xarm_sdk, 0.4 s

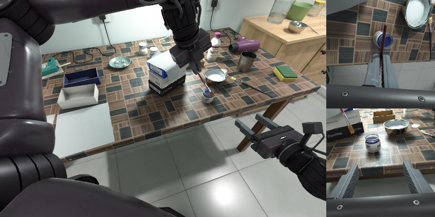R 502 -80 85, 69 67 -27, 70 -72 0, 68. L 567 132 172, 36 -24 -90, 70 -57 43, 4. Camera 124 35 473, 58 30 -75, 45 -89 0
right.set_servo_cartesian([501.8, -80.4, 85.5, 179.6, -74.2, 44.6])
right.set_gripper_position(526)
left.set_servo_cartesian([566.9, 131.7, 171.9, 154.6, -2.5, 51.7])
left.set_gripper_position(27)

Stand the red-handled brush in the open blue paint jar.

right.set_servo_cartesian([501.9, -80.7, 85.0, 179.7, -74.2, 44.5])
left.set_servo_cartesian([639.4, 92.2, 186.4, 171.6, -19.7, 14.3])
left.set_gripper_position(0)
